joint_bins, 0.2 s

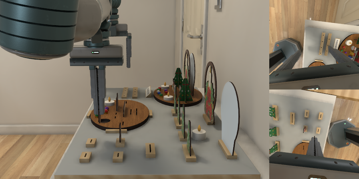R joints 66 60 -72 128 -101 95 1, 464 -304 99, 0 0 -100, -91 42 0, 2. L joints 83 27 -85 91 -96 92 -37, 650 122 135, 0 0 -100, 98 -17 0, 128. Torso joints 714. Camera 247 -1041 343, 39 89 -24, 92 -40 -2

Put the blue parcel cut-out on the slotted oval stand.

133 105 126 113 126 133 135 1 128 128 128 128 128 128 128 254 128
